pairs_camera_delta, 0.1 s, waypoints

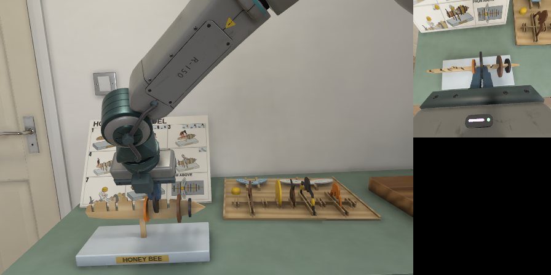R -112 119 547, 3 66 75, 100 -4 0, 4. Base. Camera 355, -4 -98 -18

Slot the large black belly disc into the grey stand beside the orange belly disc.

position x=+0 y=+9 z=+2 rotation rx=+0.0 ry=+0.2 rz=+0.1 grip=-4 | base forward=+0 left=+0 turn_left=+0.0
